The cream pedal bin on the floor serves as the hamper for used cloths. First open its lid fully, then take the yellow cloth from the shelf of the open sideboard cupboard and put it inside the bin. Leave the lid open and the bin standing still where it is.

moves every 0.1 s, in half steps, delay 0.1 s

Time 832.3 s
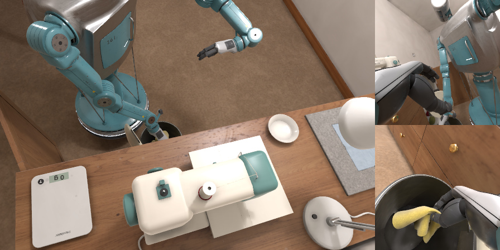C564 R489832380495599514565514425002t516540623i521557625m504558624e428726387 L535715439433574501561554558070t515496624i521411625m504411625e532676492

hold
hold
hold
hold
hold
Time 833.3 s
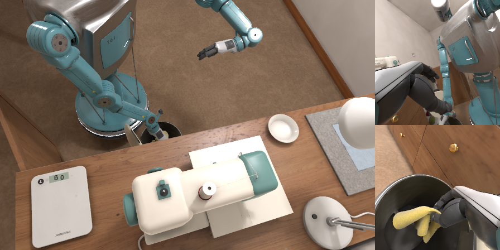C564 R489832380495599514565514425002t516540623i521557625m504558624e428726387 L535715439433574501561554558070t515496624i521411625m504411625e532676492

hold
hold
hold
hold
hold
hold
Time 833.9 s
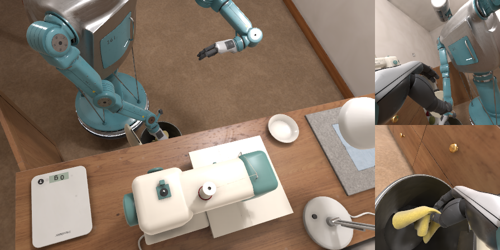C564 R489832380495599514565514425002t516540623i521557625m504558624e428726387 L535715439433574501561554558070t515496624i521411625m504411625e532676492

hold
hold
hold
hold
hold
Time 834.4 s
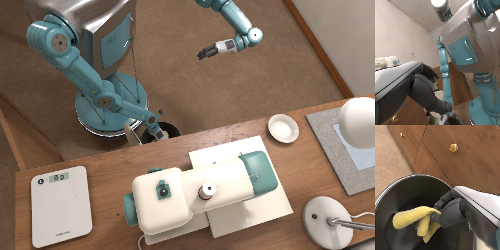C564 R489832380495599514565514425002t516540623i521557625m504558624e428726387 L535715439433574501561554558070t515496624i521411625m504411625e532676492

hold
hold
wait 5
Rt500508497i500494498m500499500
Rt499496500i500502500m500504501
Rt499489501i500508500m500507501
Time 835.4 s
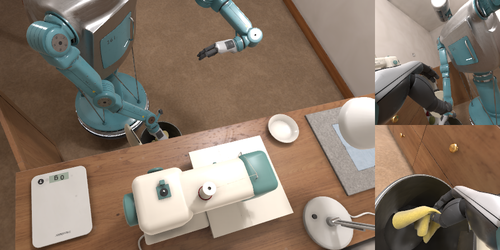C564 R489832380495599514565514425003t516540623i521557625m504558624e428726387 L535715439433574501561554558070t515496624i521411625m504411625e532676492

Rt499488501i500508500m500507501
Ri500507500
Rt500497500i500502500
hold
Rt500497500i500503500m500504500
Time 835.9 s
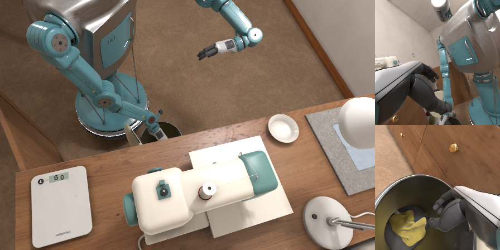C564 R489832380495599514565514425023t515528624i521566625m504565625e428726387 L535715439433574501561554558070t515496624i521411625m504411625e532676492

Rt500491501i500509501m500509500
hold
Ri500505500
Rt500498500
hold
R502496502498500502500t500498500i500502500m500502500
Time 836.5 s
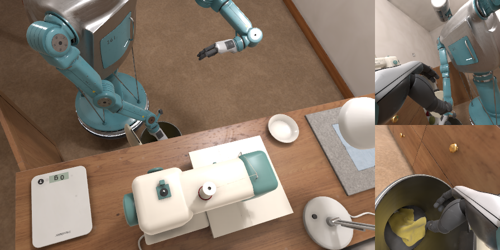C564 R489832380495599514565514425040t515520625i521574625m504574625e428726387 L535715439433574501561554558070t515496624i521411625m504411625e532676492

R509474506495502505500t500492500i500507500m500507500e485504485
R515450517491506508500t500487500i500512500m500512500e474508480
R520426529488508510500t500487500i500512500m500512500e476508492
R529408533486510513500i500508500e493502505
R531398535483510515500e519494503
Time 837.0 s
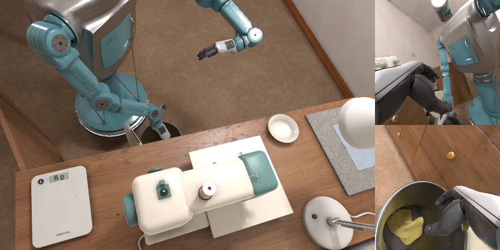C564 R491823383491599508562512422062t515508625i521586625m504586625e424727384 L535715439433574501561554558070t515496624i521411625m504411625e532676492

R533396535483510515500e542484496
R533398533483512515500e560476495
R530406531485510517500e569470497
R525424526488508514500e561470501
R519446515492506510500e547476503
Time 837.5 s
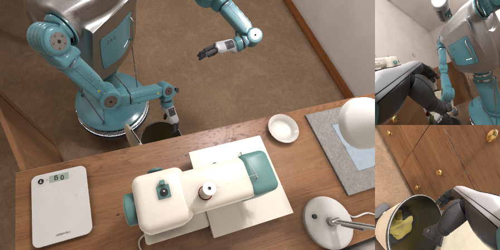C564 R499796392478597495553508415070t515504625i521589625m504589625e434723384 L535715439433574501561554558070t515496624i521411625m504411625e532676492

R512472508495504505500e527486503
Re511494502
R500500500
hold
hold
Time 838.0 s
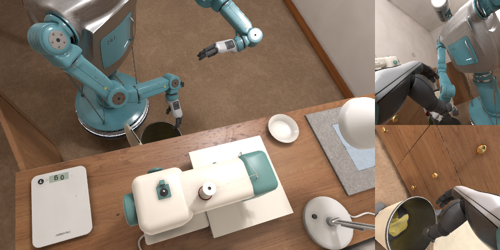C564 R501789394474596492550506413070t515504625i521589625m504589625e440720384 L535715439433574501561554558070t515496624i521411625m504411625e532676492

hold
hold
hold
hold
hold
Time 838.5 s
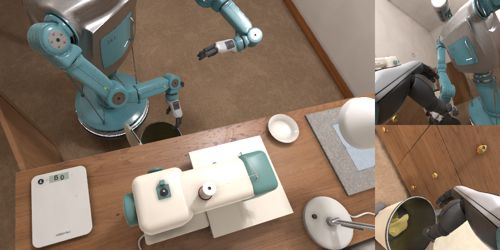C564 R501789394474596492550507413070t515504625i521589625m504589625e440720384 L535715439433574501561554558070t515496624i521411625m504411625e532676492

hold
hold
hold
hold
hold
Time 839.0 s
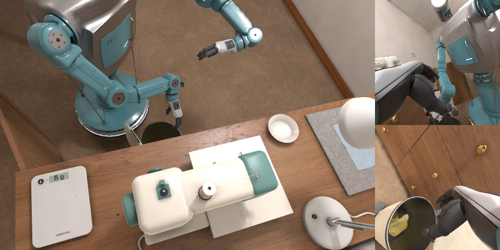C564 R501789394474596492550507413070t515504625i521589625m504589625e440720384 L535715439433574501561554558070t515496624i521411625m504411625e532676492

done
